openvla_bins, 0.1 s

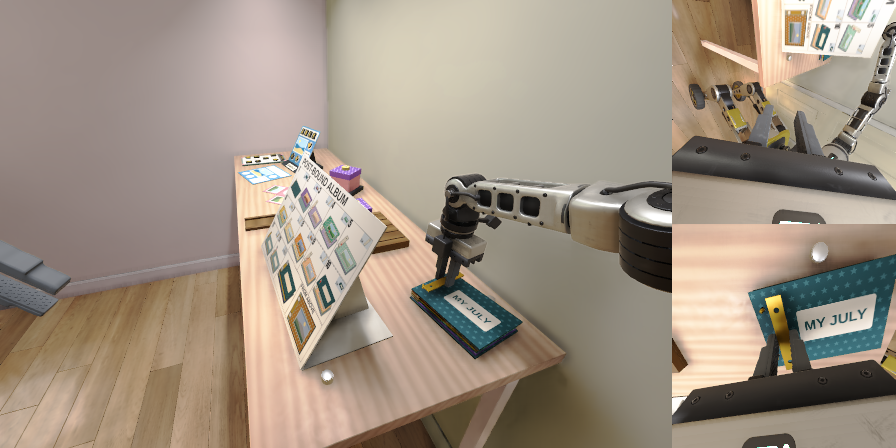R 245 120 630, 0 87 49, 48 43 -76, 17. L -308 72 296, 74 57 36, 68 -66 -33, 30. Base. Camera 1276, 0 -87 -49

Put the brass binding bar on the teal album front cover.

126 126 132 128 128 128 30 128 128 128 128 128 128 71 128 128 128
